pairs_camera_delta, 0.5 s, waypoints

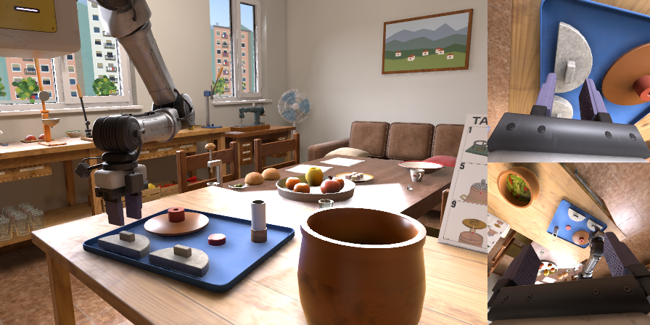R -129 -284 397, 10 95 28, -98 14 -11, 94. L -250 112 778, 3 98 18, 53 -17 83, 36. Camera 324, -3 -98 -18

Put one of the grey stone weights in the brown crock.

R: position x=+0 y=+0 z=+0 | L: position x=+1 y=+34 z=+7 rotation rx=+0.0 ry=+0.2 rz=+0.1
